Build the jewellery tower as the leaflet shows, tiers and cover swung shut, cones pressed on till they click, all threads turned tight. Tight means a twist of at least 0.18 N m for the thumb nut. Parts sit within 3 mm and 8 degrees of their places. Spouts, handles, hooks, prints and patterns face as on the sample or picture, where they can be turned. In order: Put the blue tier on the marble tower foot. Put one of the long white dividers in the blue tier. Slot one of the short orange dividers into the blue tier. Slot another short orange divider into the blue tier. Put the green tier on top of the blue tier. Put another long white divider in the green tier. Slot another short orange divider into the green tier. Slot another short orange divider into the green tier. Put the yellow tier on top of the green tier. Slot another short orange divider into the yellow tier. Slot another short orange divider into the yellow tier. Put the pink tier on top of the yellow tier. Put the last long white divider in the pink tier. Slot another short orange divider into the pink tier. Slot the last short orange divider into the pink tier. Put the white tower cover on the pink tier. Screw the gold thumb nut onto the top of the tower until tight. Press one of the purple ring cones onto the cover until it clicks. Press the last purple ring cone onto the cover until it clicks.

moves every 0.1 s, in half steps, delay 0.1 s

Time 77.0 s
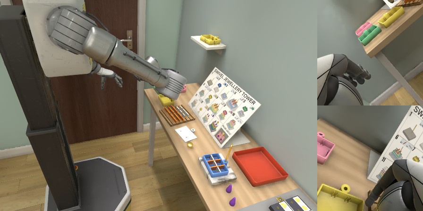C535 R526664519504600500599496510003t516537634i517565635m507547580r489544571e518597431 L435675548511599509405513473104t509510633i525388635m507387635r489387631e329612500

R466502599500468506500e477484572
R470500587502472506500e477486561
R478500563501480504500e481490544
R486500536501488502500
R495498515503494501500
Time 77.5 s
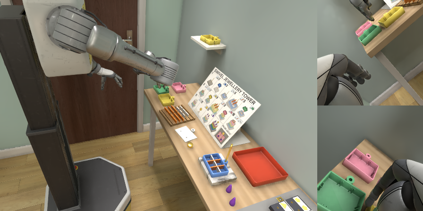C535 R517665543500600499593500536003t516537634i517565635m507547580r489544571e512593449 L435675548511599509405513473104t509510633i525388635m507387635r489387631e329612500

hold
R501498497
hold
hold
hold
hold
